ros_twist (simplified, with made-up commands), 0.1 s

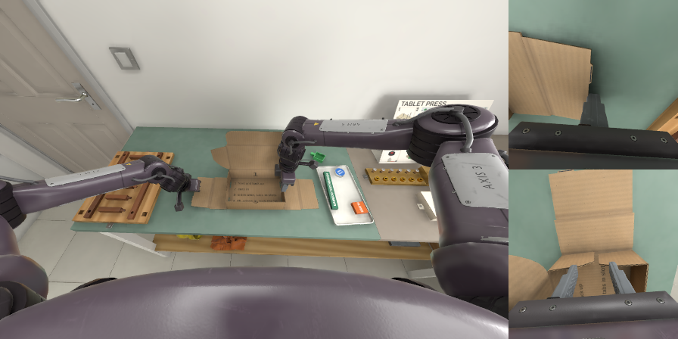R 494 -119 80, 2 0 -100, -100 1 -2, 51. L 497 279 24, 36 3 -93, 1 100 4, 0. Base. Head 0 54. Camera 123 4 693, 58 0 -81, 0 -100 0

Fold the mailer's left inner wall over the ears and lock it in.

right_twist: {linear: {x: 0.000, y: 0.000, z: 0.000}, angular: {x: 0.00, y: 0.00, z: 0.00}}
right_gripper: {position: 0.053}
left_twist: {linear: {x: -0.005, y: 0.002, z: 0.020}, angular: {x: -0.25, y: -0.32, z: 0.16}}
left_gripper: {position: 0.000}
cmd_vel: {linear: {x: 0.000, y: 0.000}, angular: {z: 0.00}}
head: {pan: 0.00, tilt: 0.00}
